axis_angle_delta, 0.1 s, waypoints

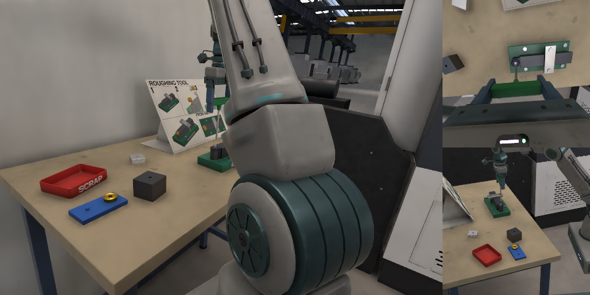R 548 -296 211, 1 -1 -100, 25 -97 1, 83. Base. Camera -47 198 338, 71 -62 -32, -63 -77 8

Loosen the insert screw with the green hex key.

position: 0.0 -0.1 -0.1; rotation: -0.44 -0.31 0.84 0.2; gripper: 7.4
base: 0.0 0.0 0.0
